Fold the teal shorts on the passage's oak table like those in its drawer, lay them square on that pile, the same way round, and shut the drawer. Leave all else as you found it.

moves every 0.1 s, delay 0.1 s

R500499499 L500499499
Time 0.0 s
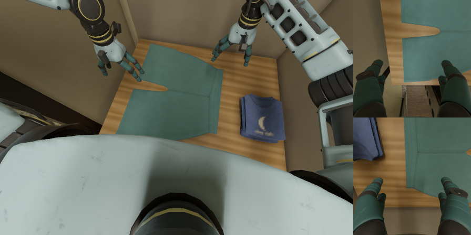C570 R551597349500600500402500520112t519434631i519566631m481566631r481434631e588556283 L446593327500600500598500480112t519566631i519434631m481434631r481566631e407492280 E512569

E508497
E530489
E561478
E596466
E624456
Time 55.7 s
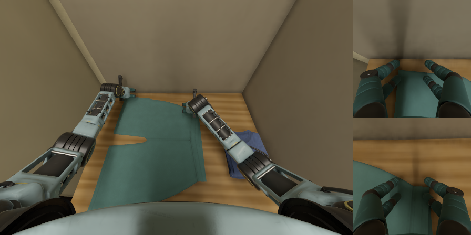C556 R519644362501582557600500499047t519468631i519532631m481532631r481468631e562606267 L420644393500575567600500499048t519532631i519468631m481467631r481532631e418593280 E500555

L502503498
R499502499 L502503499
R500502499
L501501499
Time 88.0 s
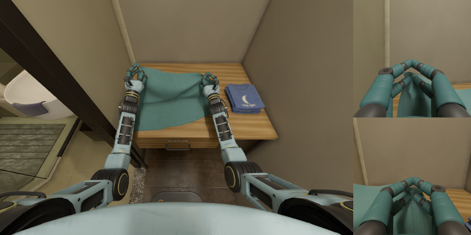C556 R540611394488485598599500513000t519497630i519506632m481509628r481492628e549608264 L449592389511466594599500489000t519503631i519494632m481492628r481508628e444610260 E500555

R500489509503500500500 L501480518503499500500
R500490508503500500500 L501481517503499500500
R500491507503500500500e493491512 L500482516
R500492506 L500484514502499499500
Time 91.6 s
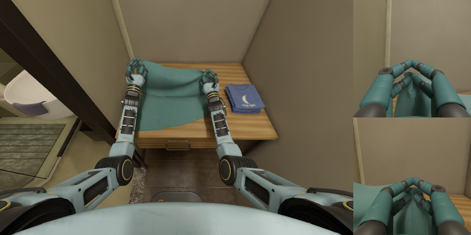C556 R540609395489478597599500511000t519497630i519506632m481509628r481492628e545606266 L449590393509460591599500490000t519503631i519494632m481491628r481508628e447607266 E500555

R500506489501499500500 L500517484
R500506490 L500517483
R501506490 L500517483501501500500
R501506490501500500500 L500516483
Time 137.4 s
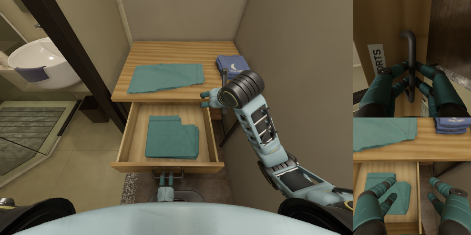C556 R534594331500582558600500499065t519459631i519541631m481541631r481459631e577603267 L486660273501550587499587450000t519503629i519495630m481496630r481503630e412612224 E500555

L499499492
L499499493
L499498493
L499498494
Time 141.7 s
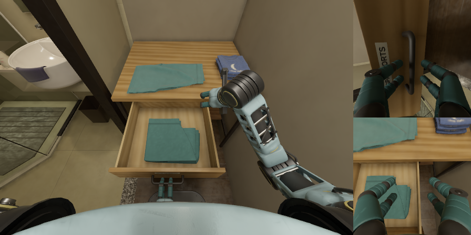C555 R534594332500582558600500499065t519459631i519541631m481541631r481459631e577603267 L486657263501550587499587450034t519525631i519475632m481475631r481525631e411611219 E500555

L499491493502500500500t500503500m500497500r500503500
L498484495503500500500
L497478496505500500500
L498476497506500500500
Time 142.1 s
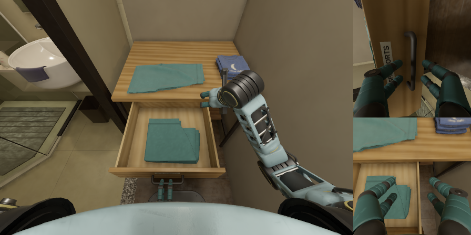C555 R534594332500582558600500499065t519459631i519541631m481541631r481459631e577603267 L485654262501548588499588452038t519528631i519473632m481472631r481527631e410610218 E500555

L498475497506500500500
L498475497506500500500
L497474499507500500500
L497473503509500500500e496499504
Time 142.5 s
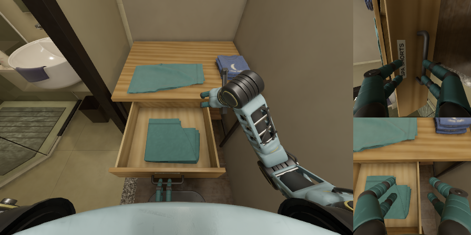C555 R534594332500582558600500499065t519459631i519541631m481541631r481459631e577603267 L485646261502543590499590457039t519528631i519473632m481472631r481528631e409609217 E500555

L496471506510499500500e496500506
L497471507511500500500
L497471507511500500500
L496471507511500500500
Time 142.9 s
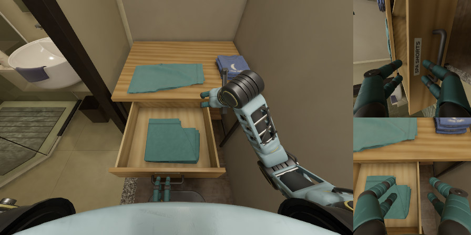C555 R534594332500582558600500499065t519459631i519541631m481541631r481459631e577603267 L484636263502533594500594467039t519528631i519473632m481472631r481528631e407609219 E500555

L495475514509500500500
L494481523
L493486531
L492488534
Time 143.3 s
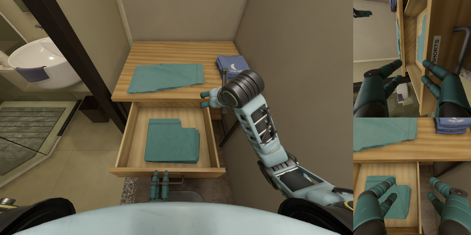C555 R534594332500582558600500499065t519459631i519541631m481541631r481459631e577603267 L482628268502525597500597475039t519528631i519473632m481472631r481528631e405608222 E500555

L491489535
L491489535t500502500i500498500m500498500r500502500
L489490538499500500500t500513500i500486500m500487500r500513500e490495520
L488489542498500500500e489494522
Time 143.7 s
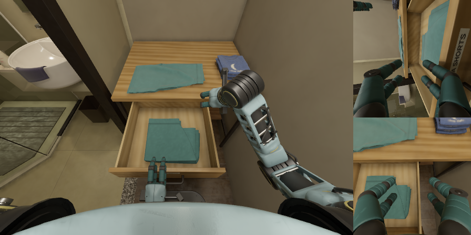C555 R534594332500582558600500499065t519459631i519541631m481541631r481459631e577603267 L479624280502524597500597476041t519529631i519472632m481471631r481529631e402607227 E500555

L486489545497500500500e488493523
L486489547496500500500e489492522
L486489547496500500500e489492522
L486489548496500500500e490491523
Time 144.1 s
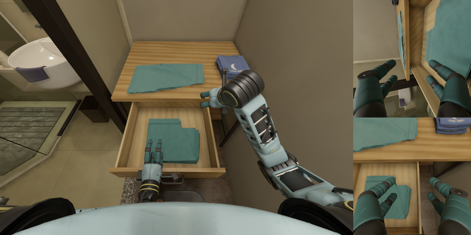C555 R534594331500582558600500499065t519459631i519541631m481541631r481459631e577603267 L475621296501528596500596472065t519541631i519459632m481460631r481540631e398605235 E500555

L485489548496500500500e491491524
L485489547495500500500e492490524
L485486545495500500500
L486481542495500500500
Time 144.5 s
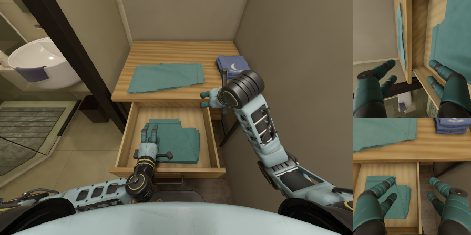C555 R534594331500582558600500499065t519459631i519541631m481541631r481459631e577603267 L470618312501533594499594467065t519541631i519459632m481459631r481541631e395601242 E500555

L486477539495500500500
L486475538495500500500
L486475538495500500500
L485474538496500500500e495486524
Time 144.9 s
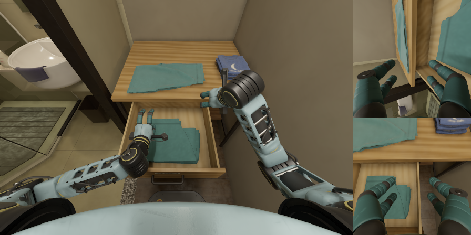C555 R534594331500582558600500499065t519459631i519541631m481541631r481459631e577603267 L465611326501539592499592461066t519541631i519459632m481459631r481541631e393598249 E500555

L485474538496500500500e496485525
L485474538496500500500e497485524
L485475538495500500500e499486524
L486475537495500500500e500486523
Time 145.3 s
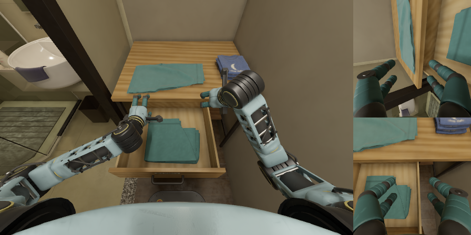C556 R534594331500582558600500499065t519459631i519541631m481541631r481459631e577603267 L460603339501543590499590457066t519541631i519459632m481459631r481541631e392593257 E500555

L489480529
L494487517
hold
hold
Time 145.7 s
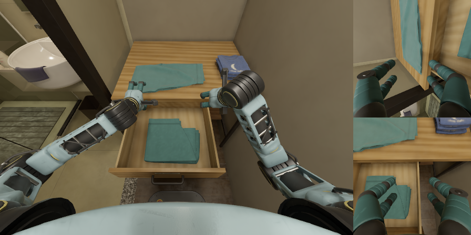C556 R534594331500582558600500499065t519459631i519541631m481541631r481459631e577603266 L457598348501547588499588453066t519541631i519459632m481459631r481541631e393591262 E500555

L500499499500500500500
hold
hold
hold
L502495502503502501500
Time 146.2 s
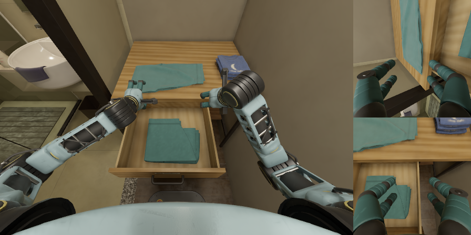C556 R534594331500582558600500499065t519459631i519541631m481541631r481459631e577603267 L457598348501547588499588453066t519541631i519459632m481459631r481541631e393591262 E500555

L504488510508505505500
L508477520515509510500
L513464530523514517500e503496510
L520452535531518525500e504495512
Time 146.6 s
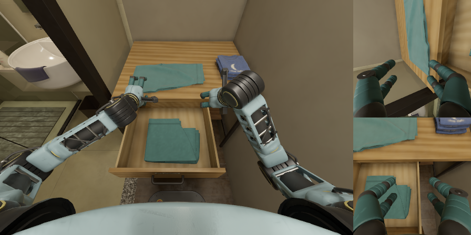C556 R534594331500582558600500499065t519459631i519541631m481541631r481459631e577603267 L459591354505535594487593466066t519541631i519459632m481459631r481541631e393590264 E500555

L528441536540522534500e505493515
L538434532547526545500e505490517
L548435523552528556500e505487519
L559444512556529567500e506485521
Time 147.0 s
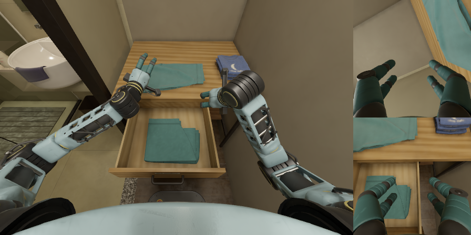C556 R534594331500582558600500499065t519459631i519541631m481541631r481459631e577603267 L471570366525494597444580519066t519541631i519459632m481459631r481541631e395587269 E500555

L567463500560529577500e506483522
L570490491562529586500e507481523
L567519486563529593500
L557546486564529598500
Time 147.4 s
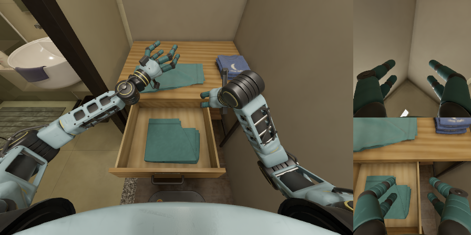C556 R534594331500582558600500499065t519459631i519541631m481541631r481459631e577603267 L494562364570479569428479567066t519541631i519459632m481459631r481541631e397580277 E500555

L539566491563530600500
L513578501559530601500e517473526
L485579513553529599500e517468526
L458569525544527594500e517469523
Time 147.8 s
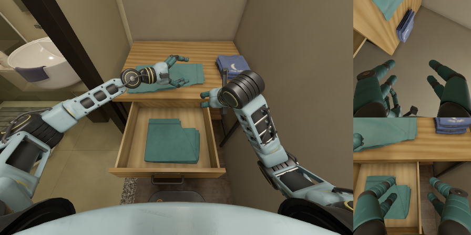C556 R534594331500582558600500499065t519459631i519541631m481541631r481459631e577603266 L503587362583534543524407528066t519541631i519459632m481459631r481541631e402572285 E500555

L437551532535523587500e516470520
L427532534526518578500e515473517
L427515531519513567500e514477514
L435502525512508554500e512480511
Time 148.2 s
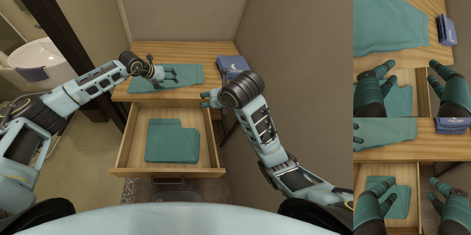C556 R534594331500582558600500499065t519459631i519541631m481541631r481459631e577603266 L480602374540578549591462487066t519541631i519459632m481459631r481541631e406563291 E500555

L450495518508504541500e510485508
L467493510504502526500
L484495505502500514500
L494498501
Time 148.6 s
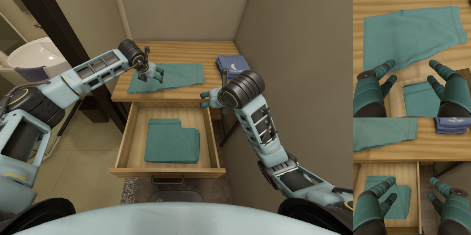C556 R534594331500582558600500499065t519459631i519541631m481541631r481459631e577603266 L466601379512584553598499481066t519541631i519459632m481459631r481541631e408559292 E500555

hold
hold
hold
hold
B505500500
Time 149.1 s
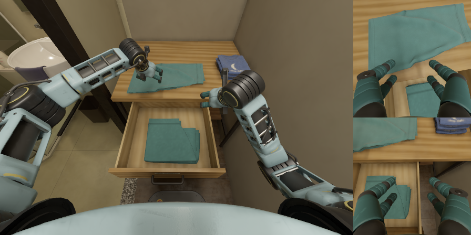C556 R534594331500582558600500499065t519459631i519541631m481541631r481459631e577603267 L466601379510584553598500482066t519541631i519459632m481459631r481541631e409559293 E500555

B514500500
B525500500
B535500500
B543500500
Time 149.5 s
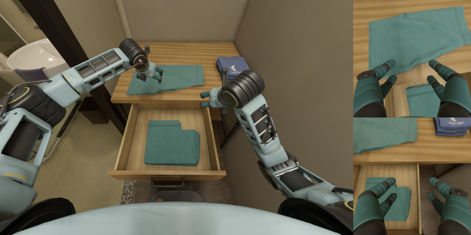C555 R534594332500581558600500499065t519459631i519541631m481541631r481459631e577603270 L466601380510584554598500482066t519541631i519459632m481459631r481541631e409559296 E500555

B549500500
B553500500
L500498498 B555500500
B555500500
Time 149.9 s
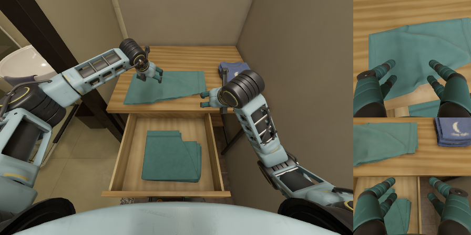C556 R534594331500582558600500499065t519459631i519541631m481541631r481459631e577603270 L466601379510584553598500482066t519541631i519459632m481459631r481541631e409559296 E500555

B553500500
B548500500
B541500500
B533500500
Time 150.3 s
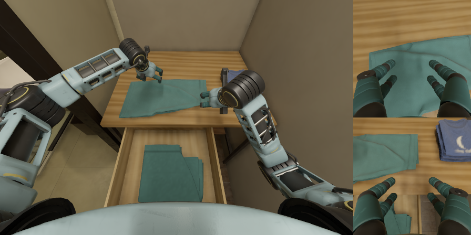C556 R534594331500582558600500499065t519459631i519541631m481541631r481459631e577603267 L466601378510584553598500482066t519541631i519459632m481459631r481541631e409559294 E500555

B524500500
B513500500
hold
hold
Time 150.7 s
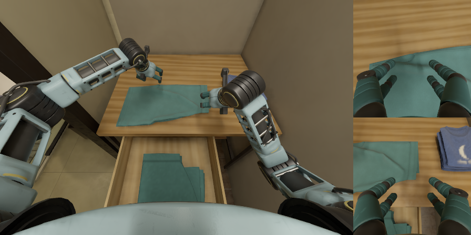C556 R534594330500582558600500499065t519459631i519541631m481541631r481459631e577603265 L466601378510584553598500482066t519541631i519459632m481459631r481541631e408558291 E500555

hold
hold
hold
hold
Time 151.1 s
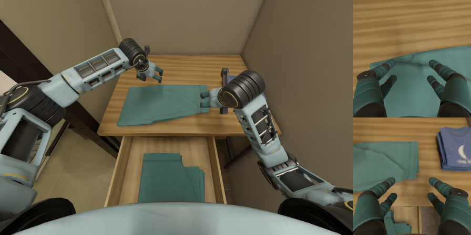C556 R534594331500582558600500499065t519459631i519541631m481541631r481459631e577603267 L466601379510584553598500482066t519541631i519459632m481459631r481541631e409559293 E500555

hold
hold
R498500499t500503500i500494500m500494500r500505500 L500499499t500497500i500504500m500505500r500495500
R495501500t500515498i500476497m500477497r500523497 L501500500t500485498i500522497m500523497r500477497
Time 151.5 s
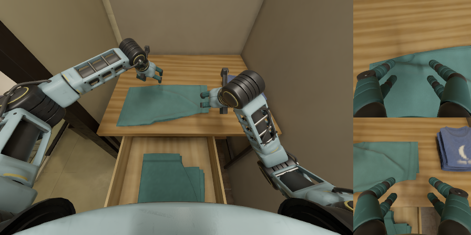C556 R534594331500582558600500499065t519459631i519541631m481541631r481459631e577603267 L466601379510584553598500482066t519541631i519459632m481459631r481541631e409559293 E500555

R490502501t500506500i500491500m500491500r500509500 L502501501t500496500i500506500m500506500r500494500
R486503501500499500500t500499500i500503500m500502500r500498500 L503501502t500483497i500525494m500525494r500476494
R481504501500498500500 L504502502t500505501i500492501m500491501r500509501
R476505502500497500500 L504502503i500491501m500490501
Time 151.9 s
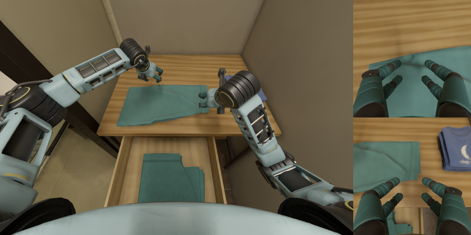C556 R531595331500582558600500500050t519465631i519532631m481532631r481468631e574603268 L467601380510584553598500482035t519527630i519477630m481477629r481523629e410559293 E500555

R471506502500496500500t500499500 L505503504t500510501
R468507503500496500500 L506504505
R465508503500496500500e483498509 L507505505
R463509504500495500500 L507505505
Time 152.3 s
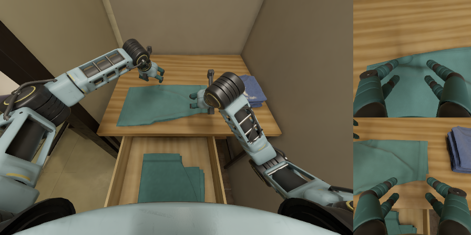C556 R521597333498582557600500504058t519463631i519537631m481536631r481463631e569603270 L468602381510584553598500482056t519537631i519464632m481464631r481536631e413559294 E500555

R462510504500495500500 L507506505501500500500
R462511504500495501500 L507506506
R462512504501495501500 L507507506
R462512504501495501500 L507507505
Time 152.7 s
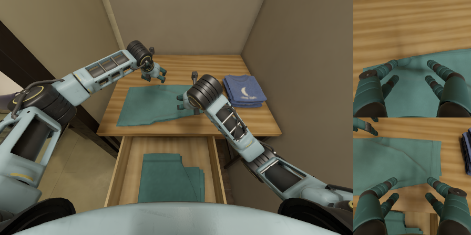C556 R509600334496582557600499509058t519463631i519537631m481536631r481463631e562602272 L471605383510584553598500482057t519537631i519464632m481463631r481537631e416560295 E500555

R464512504501496501500 L507508504
R465513504500496501500e482497505 L506508504
R468514504500496500500 L506509504
R470514504500496500500 L505509503
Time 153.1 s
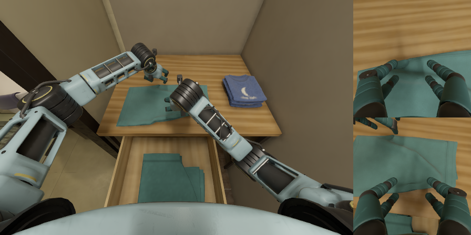C556 R497605336493582557599500513058t519463631i519537631m481536631r481463631e555602274 L473607385510584554598500482057t519537631i519464632m481463631r481537631e419561296 E500555

R472513504 L506510503
R473513503500497501500 L505509503
R475513503500497501500 L505509502
R477514503501497501500 L504509502
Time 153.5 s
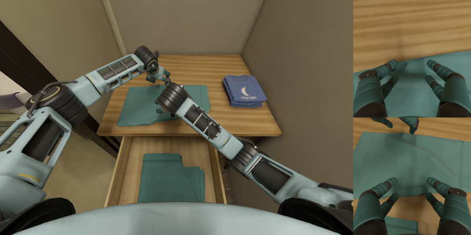C556 R487609338491582556599499516058t519463631i519537631m481536631r481463631e550601274 L474611387510584554598500482057t519537631i519464632m481463631r481537631e422562297 E500555

R479513503501497501500 L504510502
R481513503 L503509501
R484512502500498501500 L503509501
R487511502 L502508500
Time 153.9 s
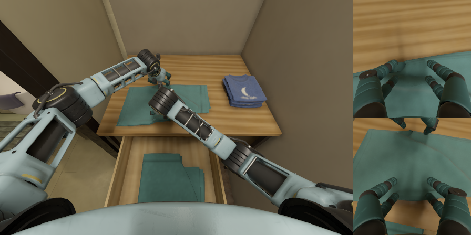C556 R480614339489582557598499519058t519463631i519537631m481536631r481463631e546601274 L475614388510584554598500482057t519537631i519464632m481463631r481537631e424563297 E500555

R489509501 L502508500
R491508501500499500500 L502507500
R493507500 L502505500
R495506500 L502504499
